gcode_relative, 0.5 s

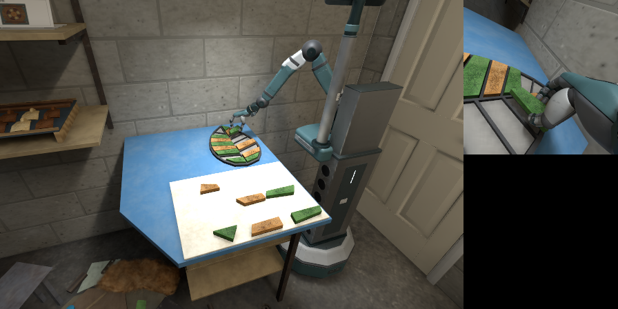R 377 457 59, 0 20 -98, 72 68 14, 33, tips 15 22 124, 21 70 125, 4 70 124. Base. Camera -853 915 711, 79 -28 -54, -32 -95 2

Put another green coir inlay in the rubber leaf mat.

G91 G1 X-0.6 Y1.7 Z-11.4 A-0.3 B-0.5 C0.6 S18.1
